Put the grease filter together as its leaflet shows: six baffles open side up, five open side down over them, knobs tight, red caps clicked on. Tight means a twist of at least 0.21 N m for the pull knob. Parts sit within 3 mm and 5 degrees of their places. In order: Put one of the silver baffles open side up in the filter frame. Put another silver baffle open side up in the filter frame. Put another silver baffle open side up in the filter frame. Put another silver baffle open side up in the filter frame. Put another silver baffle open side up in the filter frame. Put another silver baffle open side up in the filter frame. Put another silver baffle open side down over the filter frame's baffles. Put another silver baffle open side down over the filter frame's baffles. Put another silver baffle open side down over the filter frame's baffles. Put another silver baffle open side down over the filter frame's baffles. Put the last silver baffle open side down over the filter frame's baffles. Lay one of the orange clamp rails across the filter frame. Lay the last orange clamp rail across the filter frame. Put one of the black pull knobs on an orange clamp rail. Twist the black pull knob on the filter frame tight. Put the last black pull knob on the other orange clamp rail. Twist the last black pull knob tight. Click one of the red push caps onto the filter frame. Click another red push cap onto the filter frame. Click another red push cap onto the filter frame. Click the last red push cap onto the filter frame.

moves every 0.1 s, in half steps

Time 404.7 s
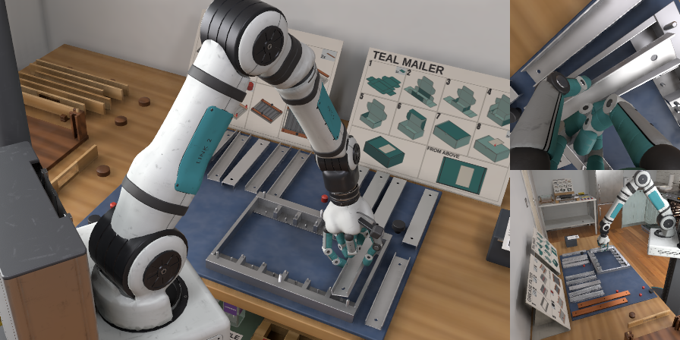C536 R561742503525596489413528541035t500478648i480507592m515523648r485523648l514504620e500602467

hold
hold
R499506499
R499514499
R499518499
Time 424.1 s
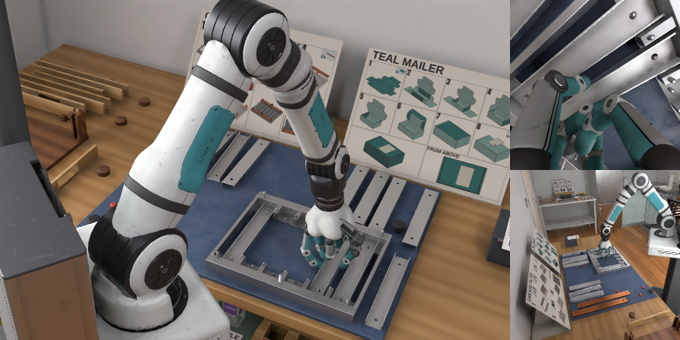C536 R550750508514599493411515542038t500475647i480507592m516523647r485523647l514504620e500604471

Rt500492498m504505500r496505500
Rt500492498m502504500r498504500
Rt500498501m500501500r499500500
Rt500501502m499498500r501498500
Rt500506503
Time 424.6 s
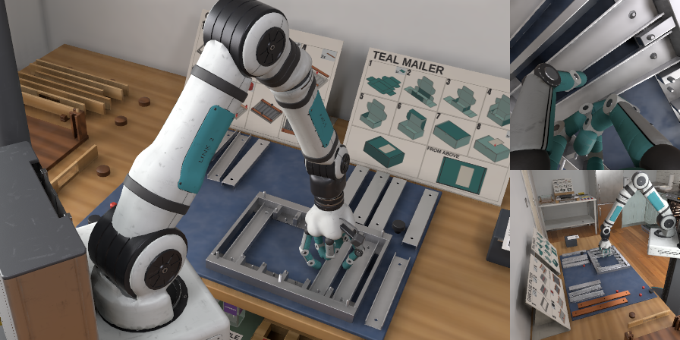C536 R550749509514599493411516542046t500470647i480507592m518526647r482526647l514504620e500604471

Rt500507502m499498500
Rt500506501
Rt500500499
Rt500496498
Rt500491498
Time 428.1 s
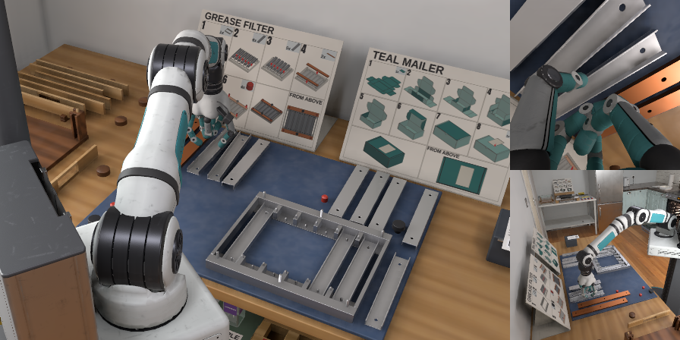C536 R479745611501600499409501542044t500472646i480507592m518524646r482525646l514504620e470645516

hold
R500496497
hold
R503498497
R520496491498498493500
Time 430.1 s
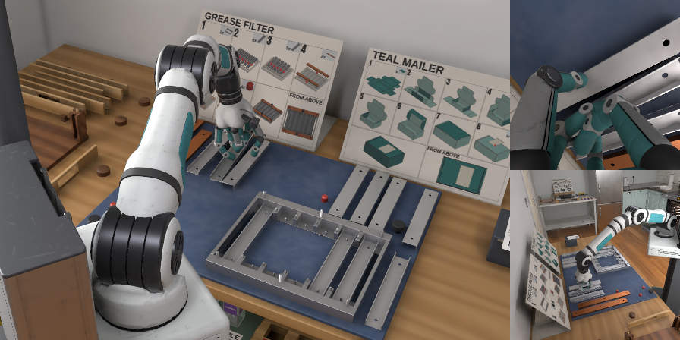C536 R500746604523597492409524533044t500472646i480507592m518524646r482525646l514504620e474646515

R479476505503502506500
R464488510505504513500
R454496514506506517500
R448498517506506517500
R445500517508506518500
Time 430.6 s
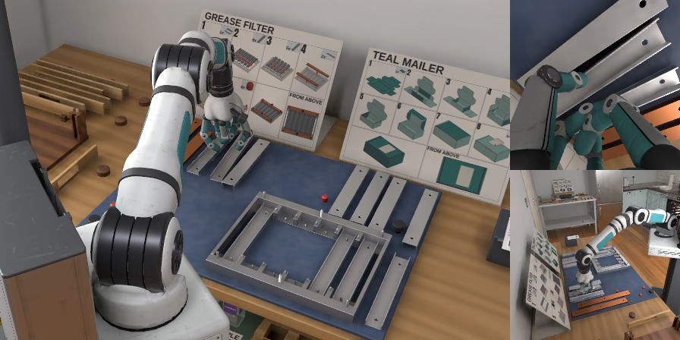C536 R489745608511599495408512538044t500472646i480507592m518524646r482525646l514504620e472645515

R447500516509506517500
R454500514508504515500
R464498510505504513500
R479498505503502508500
hold
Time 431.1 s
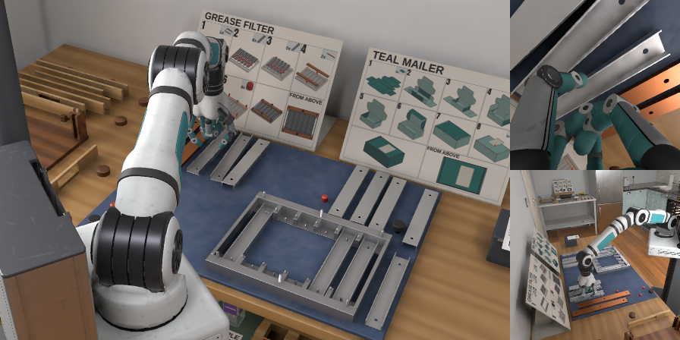C536 R479745612500600500409500541044t500472646i480507592m518524646r482525646l514504620e470646516

R500498497
hold
R500500497
R500508497
R501520496500502500500
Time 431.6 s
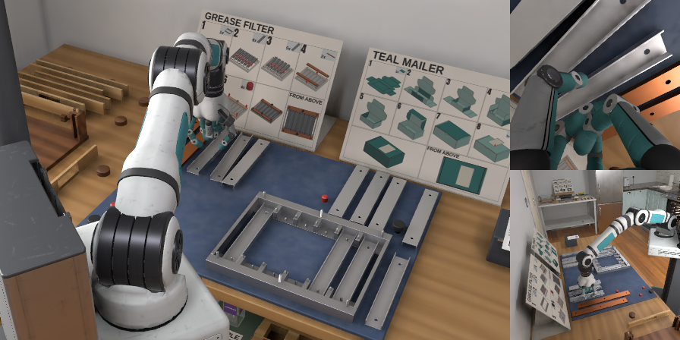C536 R479747612500600500409500541044t500472646i480507592m518524646r482525646l514504620e471647516

R501524496
R500522497
R500512497
hold
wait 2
Rt500508500m496495500r504495500
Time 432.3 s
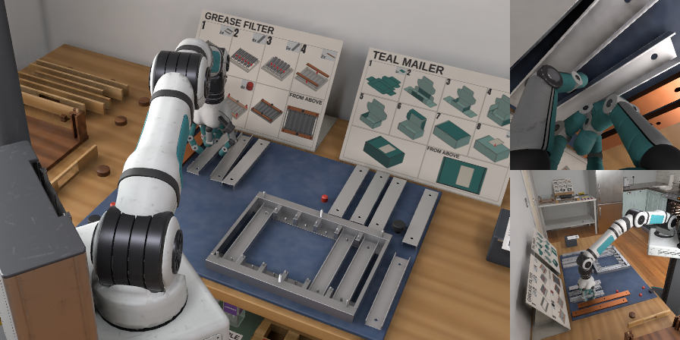C536 R480751611500600500409500542044t500472646i480507592m518524646r482525646l514504620e471649517

hold
hold
Rt500508499m496495499r503495499
Rt500512497m495493498r504493499
Rt500515495m495492498r503492498
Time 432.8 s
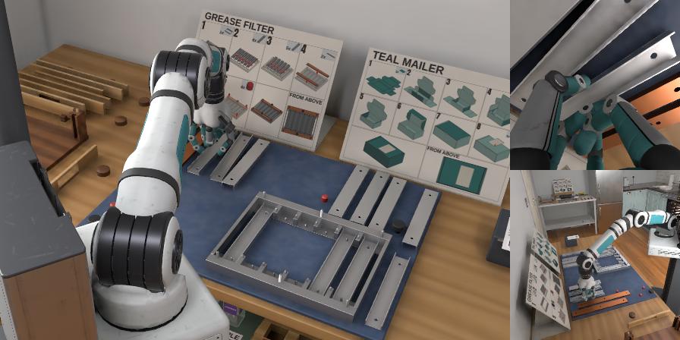C536 R480751611500600500409500542036t500477648i480507592m515522648r485523648l514504620e471649517

Rt500518492m495491497r504491497
Rt500519490m495489495r504488495
Rt500517491m496488495r504487495
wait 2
R498486496
R498470496
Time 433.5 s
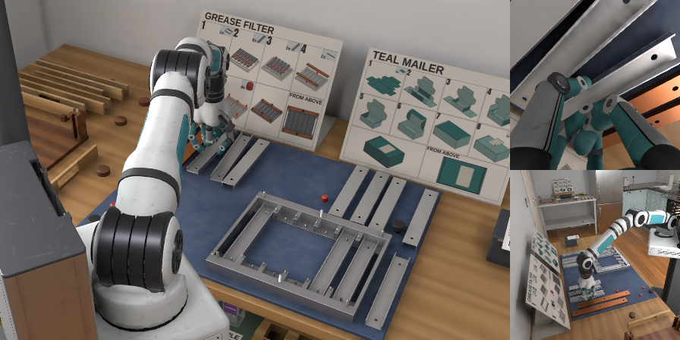C536 R479748611500600500409500542035t500478648i480507592m515523648r485523648l514504620e471647516

R501444496
R505428486
R523438458500500497500
R541464426
R554484411498500496500
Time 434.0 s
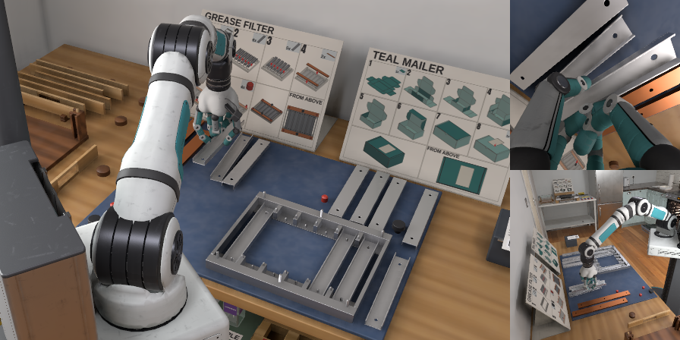C536 R486737601501600500409501542035t500478648i480507592m515523648r485523648l514504620e472633510

R556492405
R554496405496500496500
R556496405496500496500
R556498405497500494500
R556498405
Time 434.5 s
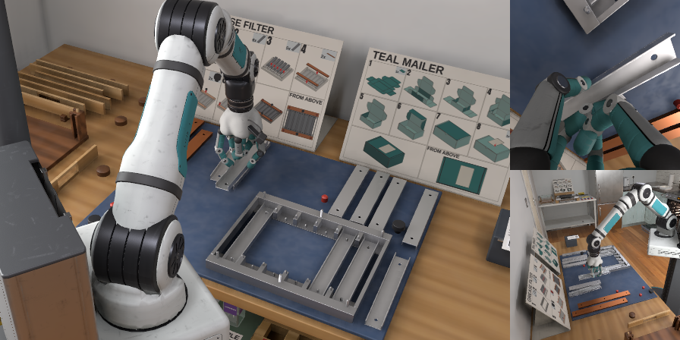C536 R501737576505600498409506542035t500478648i480507592m515523648r485523648l514504620e478616497

R554496405498500496500
R556496405497500494500
R556498405497500494500
R556498405496500496500
R554498405496500496500
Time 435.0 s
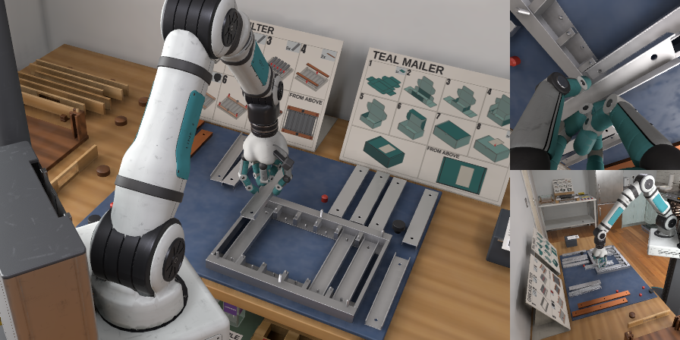C536 R516736551509600496410510542035t500478648i480507592m515523648r485523648l514504620e483606484

R554498405
R554496405498500496500
R556496405497500494500
R556498405497500494500
R554500408498502496500
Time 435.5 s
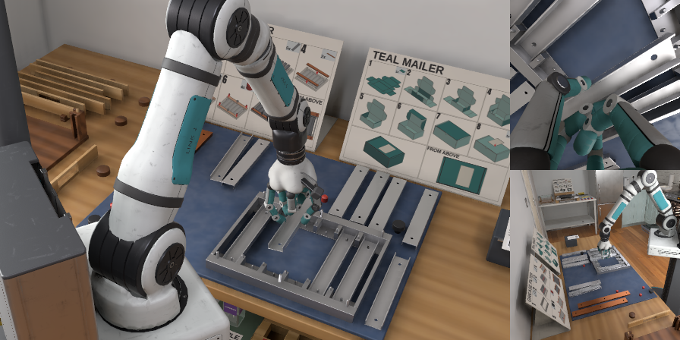C536 R531737526512599495410513542035t500478648i480507592m515523648r485523648l514504620e487599472

R547504418498500496500
R539512432497500494500
R524524457
R512530478
R503520491
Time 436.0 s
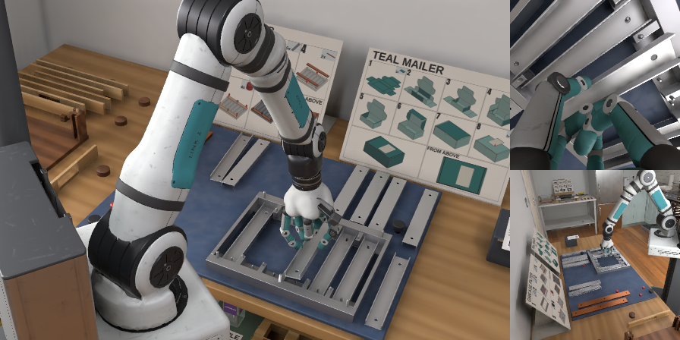C536 R539742514514599493411516542035t500478648i480507592m515523648r485523648l514504620e491599469

R500506497500500500500
hold
hold
R498506496
R498514496
R498520496
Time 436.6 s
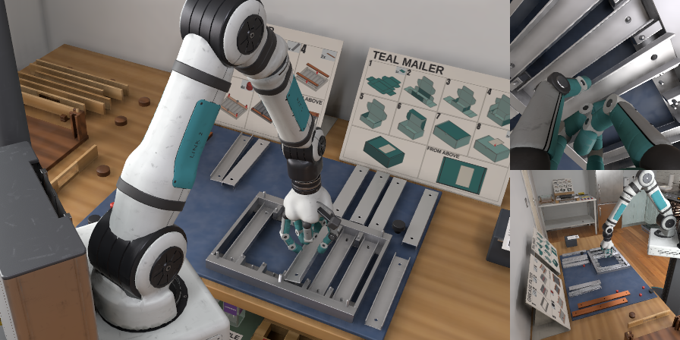C536 R538744514514599493411516542035t500478648i480507592m515523648r485523648l514504620e492600470

R500520497
R500518497
R500516497
R500510497
hold
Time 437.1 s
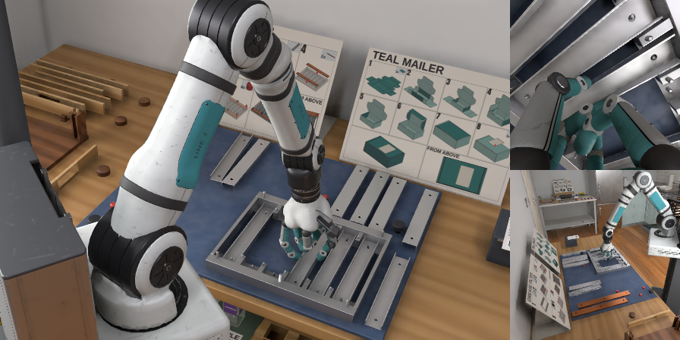C536 R539749513514599493411516542035t500478648i480507592m515523648r485523648l514504620e495603473

hold
R499498499t500491499m502502500r500499500
Rt500492498m503504500r501500500
Rt500492498m504505500
R500498497t500490499m502503500r500501500
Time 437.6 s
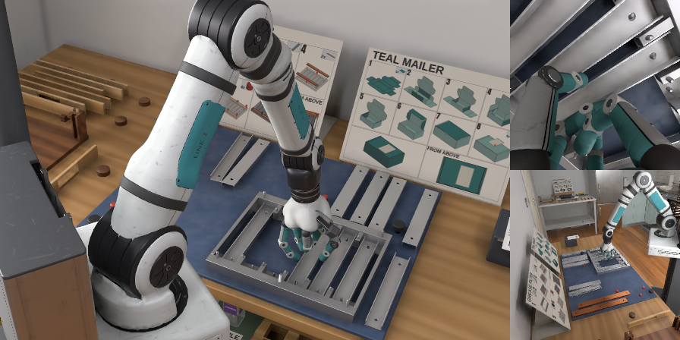C536 R539749514514599493411516542042t500471647i480507592m517525648r485523648l514504620e495603473

Rt500495501m499500500r499500500
Rt500498502m498498500
Rt500501503
Rt500503503
Rt500503502
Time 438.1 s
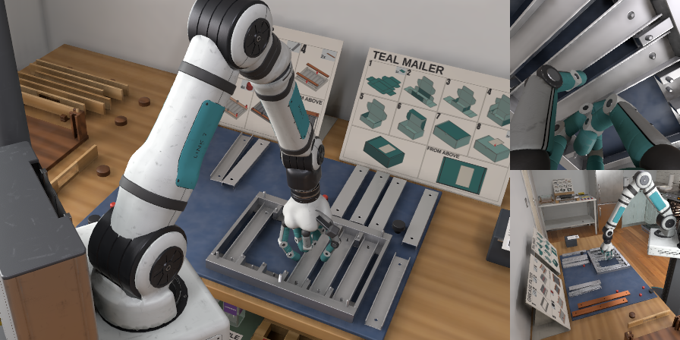C536 R539749514514599493411516542042t500470648i480507592m516525648r484523648l514504620e495602473

Rt500502501
Rt500500499
Rt500498499
Rt500497499
R500488497t500497500
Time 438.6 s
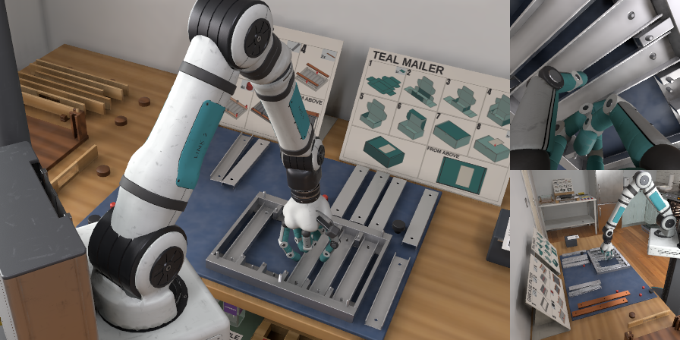C536 R539749514514599493411516542042t500470648i480507592m516525648r484523648l514504620e495603473

R499474499t500497499
R499456501t500498500
R495448509t500500499
R479458540500498503500t500502500m501500499r499501499
R461476571502496504500t500503499m502500499
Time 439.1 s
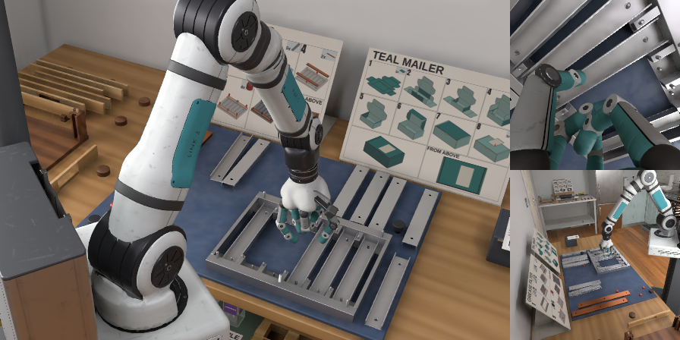C536 R535739520513599494410515541043t500469647i480507592m516524648r484523648l514504620e490599469

R453490591502496504500r498502499
R451496594502498504500
R451498594503498506500
R452498592503498506500t500501500
R452498592503498506500
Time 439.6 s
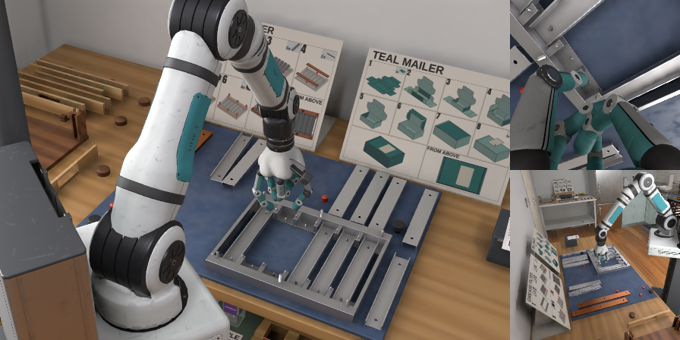C536 R523738545510599495409511539044t500471647i480507592m518525647r482525647l514504620e486604480

R451498594503498506500
R451498594504496504500
R451498594504496504500
R451498594503498506500
R452498592503498506500
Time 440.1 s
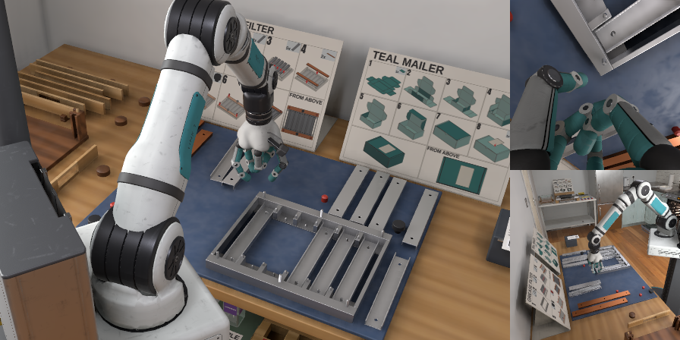C536 R509738571506600497407506537044t500471647i480507592m518525647r482525647l514504620e482613493

R452498592503496506500
R451496594504496504500
R451496594504498504500
R452498592504498504500
R457506583503498506500
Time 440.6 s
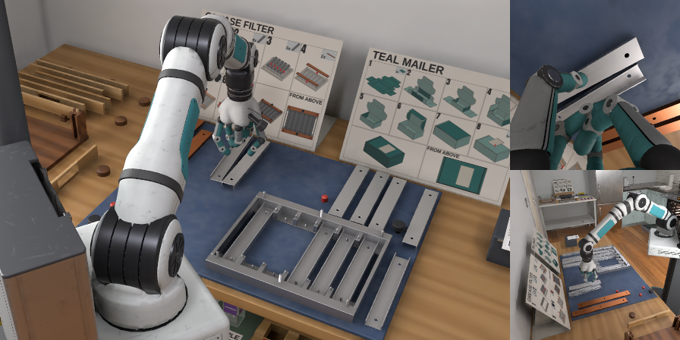C536 R496738597502600499406502535044t500471647i480507592m518525647r482525647l514504620e478628506

R463516569
R476528543503498503500
R488534519
R497522503
hold
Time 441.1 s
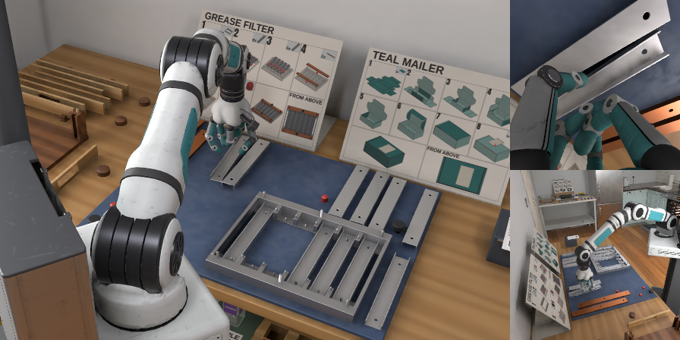C536 R492745605500600500406500534044t500471647i480507592m518525647r482525647l514504620e477640513

hold
hold
hold
R515496495495500487500
R530494495491500475500
R528498496492500476500
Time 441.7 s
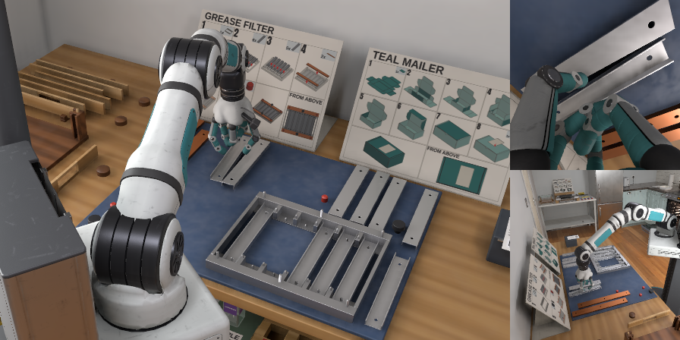C536 R496745605509600497406509534044t500471647i480507592m518525647r482525647l514504620e476642514

R520506497495500482500
R510516495
R501520499
R494512500
R489504500
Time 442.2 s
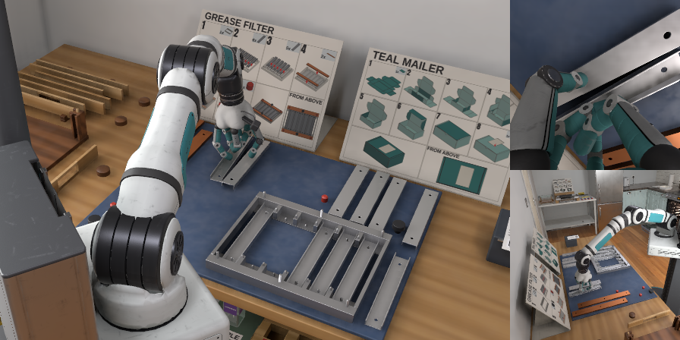C536 R498749605516598494407517533044t500471647i480507592m518525647r482525647l514504620e475646515

R484498502
R484498502m500500499
Rm500501499
R497494497m501501499
R501482496m500501500r500500499
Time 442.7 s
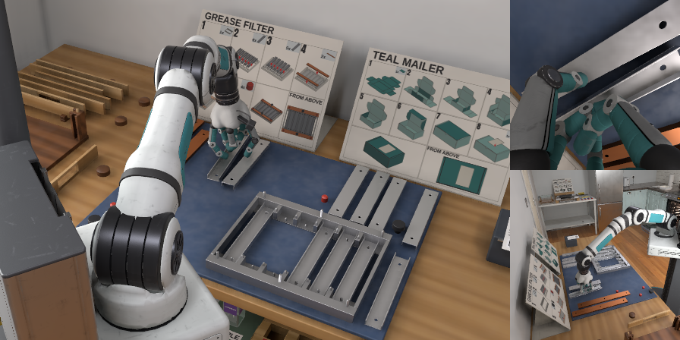C536 R495749606516598494407517533044t500471647i480507592m518525646r482524647l514504620e474646516

R501472496
R491476497503500508500
R482488499506500520500
R477496501508500524500
R479500499508500521500
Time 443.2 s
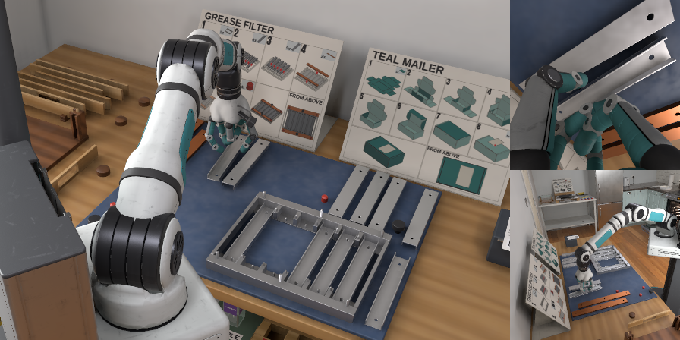C536 R492745606506600498406506534044t500471647i480507592m518525646r482524646l514504620e475642514

hold
R494498497502500504500
hold
R500498497
R500498497
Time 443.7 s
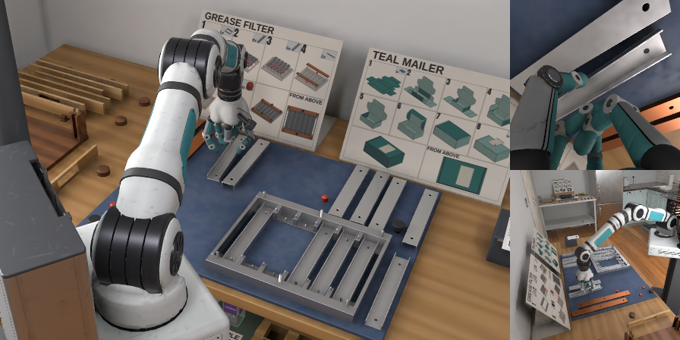C536 R491745606500600500406500534044t500471647i480507592m518525646r482524646l514504620e476641513

R498508496
R497520497
R497524497
R497522497
hold
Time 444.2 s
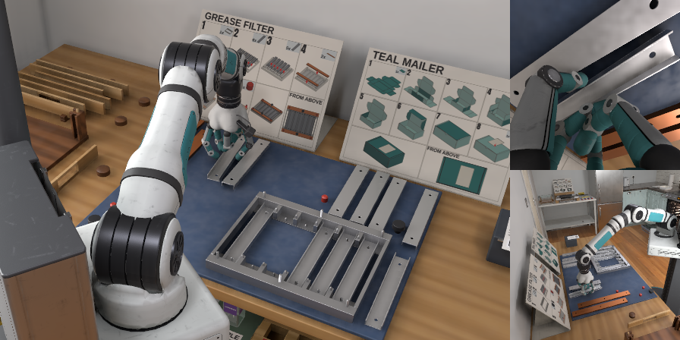C536 R490751606500600500406500534044t500471647i480507592m518525646r482524646l514504620e476644514

R500502497
hold
hold
Rt500508500m497495500r503495500
hold
hold
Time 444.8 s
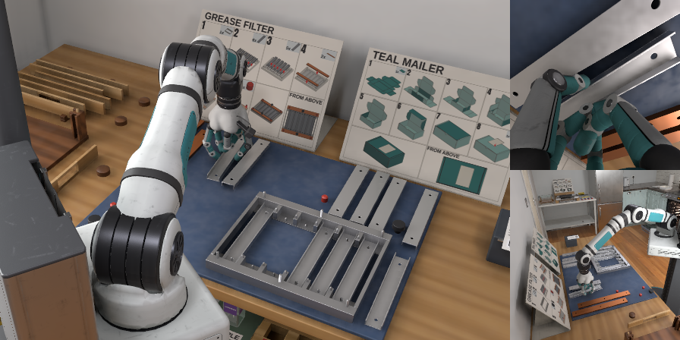C536 R490751606500600500406500534037t500476648i480507592m516522647r484522647l514504620e476644514

Rt500508498m497496500r504495500
Rt500512496m496494499
Rt500516494m497494499r504494499
Rt500518491m497492498r505491497
Rt500519489m497490497r505488495
Rt500517490m497487495r504487495
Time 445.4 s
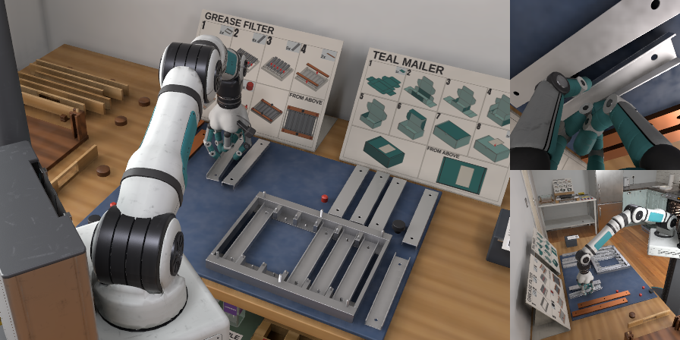C536 R490751606500600500406500534035t500479647i480507592m515524648r486524649l514504620e476644514

hold
hold
R498484496
R498466496
R501440493
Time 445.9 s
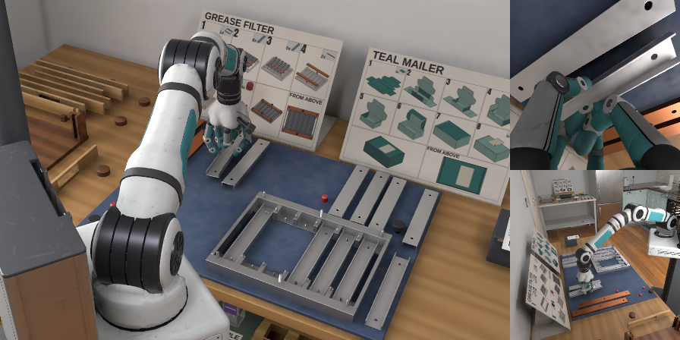C536 R490746606500600500406500534035t500479647i480507592m515523648r485524649l514504620e476642514

R506428481
R521440451500500497500
R533466418498502496500
R542486400498504496500
R545494394497504494500
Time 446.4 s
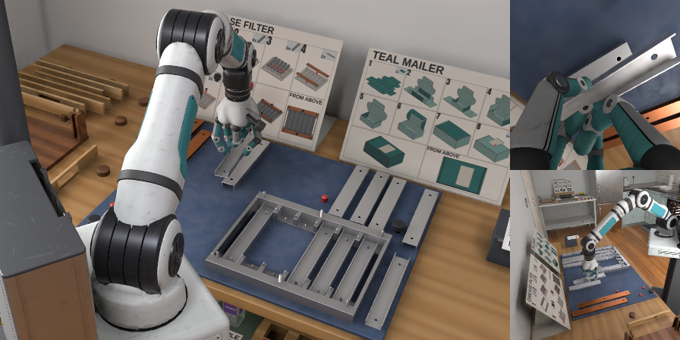C536 R498736588503600500407503535035t500479647i480507592m515523648r485524649l514504620e477624503

R542498394497504494500
R543496395497504494500
R543496395497504494500
R543498395497504494500
R543498395496504496500
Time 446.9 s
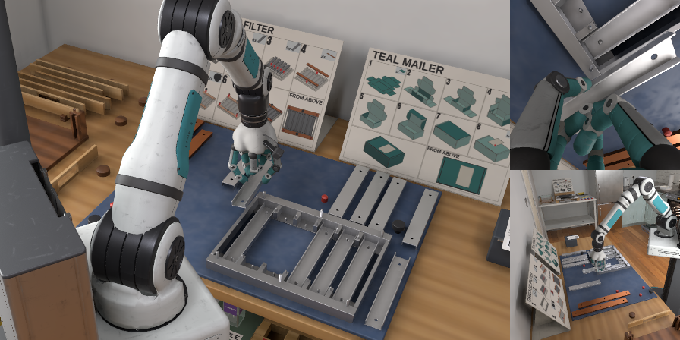C536 R510736561508600498408508539035t500479647i480507592m515523648r485524649l514504620e481609489

R543498395496502496500
R543498395497502494500
R542498394497504494500
R542496394497504494500
R542498397497504494500
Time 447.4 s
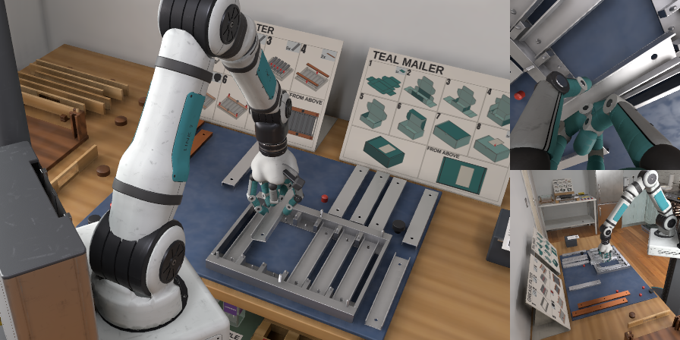C536 R521736533512599495410513541035t500479647i480507592m515523648r485524649l514504620e483600475

R537504408497504494500
R530512424497502494500
R521524451498502496500
R510532474
R503522491
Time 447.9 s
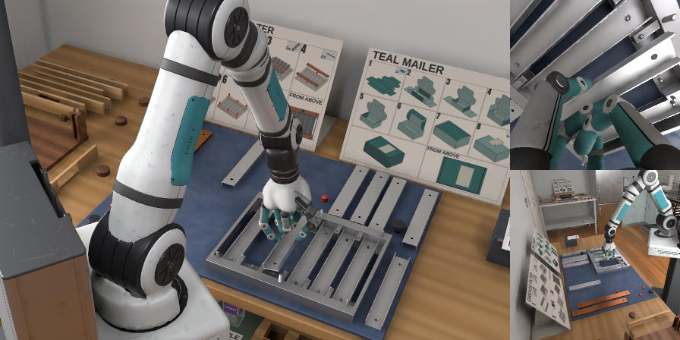C536 R527742519514599494411516543035t500479647i480507592m515523648r485524649l514504620e486598470

hold
hold
hold
R498506496
R498514496499500501500
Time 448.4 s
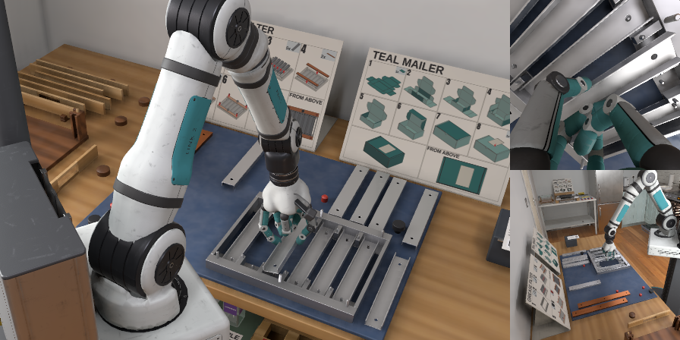C536 R527744519514599493411516543035t500479647i480507592m515523648r485524649l514504620e487599471

R498520496
R500520497
R500520497
R500516500
R499508499
